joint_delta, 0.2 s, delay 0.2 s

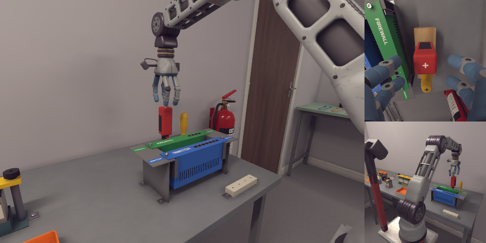R joints 0 35 70 0 74 9, 944 -4 253, 1 -1 -100, 99 -17 1, 66, tips 19 -41 147, 18 41 147, -18 41 147, -18 -41 147. Torso joints 379. Base. Camera 336 412 377, 74 -61 -27, -63 -78 3

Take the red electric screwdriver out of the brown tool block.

R500517547500437500501t500500500i500500500m500500500r500500500 B500500500
